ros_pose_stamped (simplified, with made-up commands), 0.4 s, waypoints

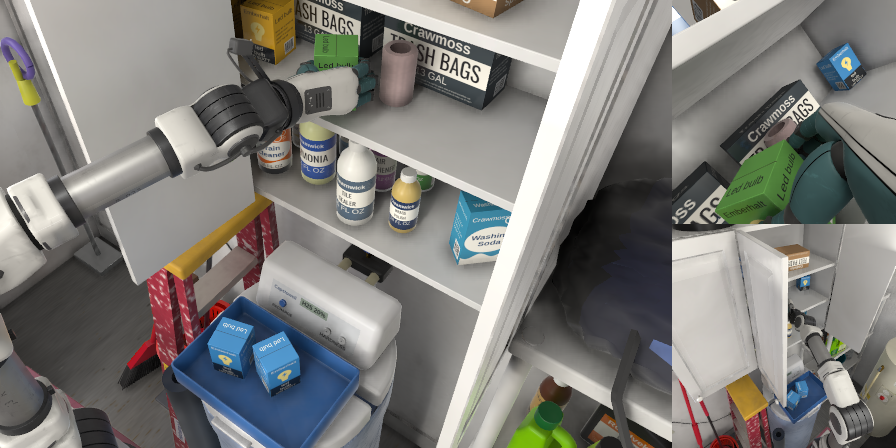R 838 -232 1509, 87 40 -28, 43 -90 6, 61, tips 15 5 125, 21 81 126, 4 81 126, -12 81 122. Camera 168 -639 1991, 59 36 -73, 53 -85 1
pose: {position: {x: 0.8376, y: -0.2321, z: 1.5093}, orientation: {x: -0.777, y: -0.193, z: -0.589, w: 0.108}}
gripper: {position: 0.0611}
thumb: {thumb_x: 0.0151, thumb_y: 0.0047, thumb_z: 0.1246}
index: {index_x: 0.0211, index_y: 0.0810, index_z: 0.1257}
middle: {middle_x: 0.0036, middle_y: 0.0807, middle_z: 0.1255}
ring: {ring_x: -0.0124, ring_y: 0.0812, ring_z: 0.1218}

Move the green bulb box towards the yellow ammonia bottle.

pose: {position: {x: 0.8486, y: -0.2201, z: 1.5005}, orientation: {x: -0.774, y: -0.197, z: -0.591, w: 0.112}}
gripper: {position: 0.0466}
thumb: {thumb_x: 0.0151, thumb_y: 0.0159, thumb_z: 0.1247}
index: {index_x: 0.0210, index_y: 0.0761, index_z: 0.1252}
middle: {middle_x: 0.0037, middle_y: 0.0767, middle_z: 0.1247}
ring: {ring_x: -0.0123, ring_y: 0.0799, ring_z: 0.1217}
